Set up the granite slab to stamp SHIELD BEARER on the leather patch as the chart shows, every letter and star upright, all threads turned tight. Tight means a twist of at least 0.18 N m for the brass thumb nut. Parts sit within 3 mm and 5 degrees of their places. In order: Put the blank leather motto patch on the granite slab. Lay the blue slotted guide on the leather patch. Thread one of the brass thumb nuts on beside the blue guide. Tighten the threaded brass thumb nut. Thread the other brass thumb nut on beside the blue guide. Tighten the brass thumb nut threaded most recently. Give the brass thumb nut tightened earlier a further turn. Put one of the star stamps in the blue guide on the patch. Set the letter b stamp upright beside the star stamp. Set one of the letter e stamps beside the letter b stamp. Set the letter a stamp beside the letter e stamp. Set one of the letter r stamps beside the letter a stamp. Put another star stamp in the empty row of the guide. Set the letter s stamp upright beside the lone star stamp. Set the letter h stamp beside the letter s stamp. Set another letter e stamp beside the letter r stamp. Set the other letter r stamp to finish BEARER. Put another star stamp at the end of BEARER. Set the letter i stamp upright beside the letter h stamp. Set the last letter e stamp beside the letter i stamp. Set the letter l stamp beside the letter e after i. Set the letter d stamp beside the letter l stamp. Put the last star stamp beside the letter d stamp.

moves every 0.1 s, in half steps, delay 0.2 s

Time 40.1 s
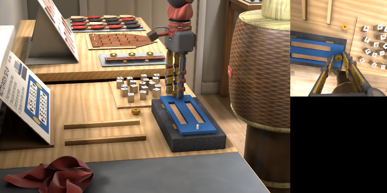C521 R525622584500600500464500593031e562458608

hold
hold
R500496504500508500494
R500496502500546500500
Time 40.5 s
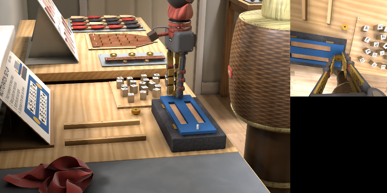C521 R525622584500600500464500593024e562458608

R500496502500588500500
R500496504500610502500
R500496504500614502500
R502496504500614500500
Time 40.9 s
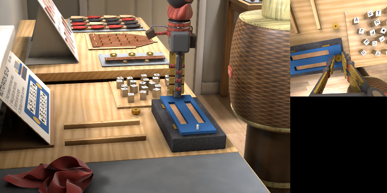C521 R525623584500600500506500600024e562458608

R502496504500614500500
R502496504502616500500
R502496506502616500500
R502496506500614500500
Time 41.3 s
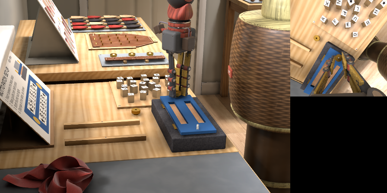C521 R525623584500600500584500554024e562458608

R504496506500614500500
R504496506502614500500
R504496506502614500500
R504496506502614500500
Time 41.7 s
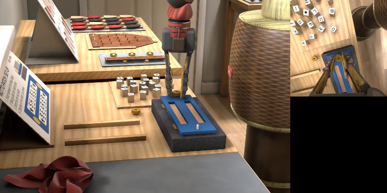C521 R525623584500600499599500483024e562458608

R504494504500614500500
R504494504500614500500
R506494504500614500500
R506494504500614500500
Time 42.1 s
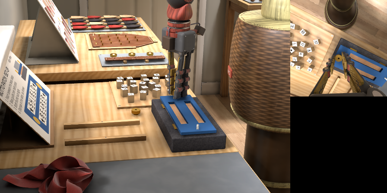C521 R525623584499600500545500411024e562458608

R506494504500616500500
R506494502500616498500
R504494502500614498500
R504494502500614500500
